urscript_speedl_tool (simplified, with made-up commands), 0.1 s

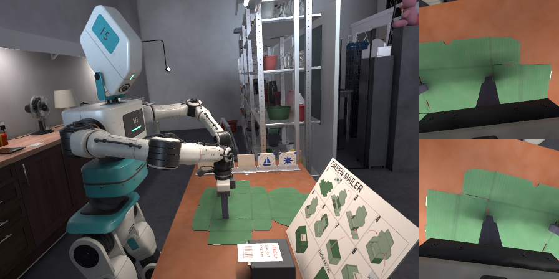R 19 537 961, -1 100 8, 5 -7 100, 0. L 32 537 1170, 0 100 -6, 5 6 100, 0. Base. Camera 552, -2 23 97, 100 8 0

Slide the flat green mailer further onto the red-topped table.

right: speedl(in_tool([0.001, 0.003, -0.027, 0.00, 0.00, 0.00]), a=5)
right: rq_move(255)
left: speedl(in_tool([-0.002, -0.003, -0.030, 0.00, 0.00, 0.00]), a=5)
left: rq_move(255)
set_base([0.000, 0.000, 0.00])
